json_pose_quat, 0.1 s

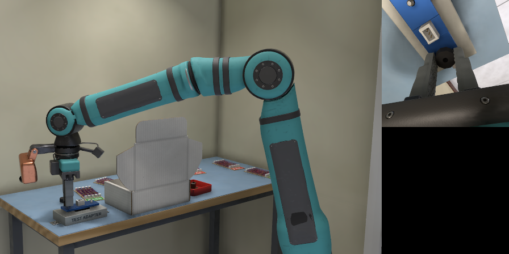R 721 29 59, 0 0 -100, -60 80 0, 23. Camera 77 1273 498, 23 -96 -17, -97 -24 2
{"arm": {"position": [0.721, 0.029, 0.059], "rotation": [0.002, 0.315, -0.949, -0.002], "gripper": 0.023}}

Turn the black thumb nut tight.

{"arm": {"rotation": [0.002, 0.028, -1.000, -0.002], "gripper": 0.000}}
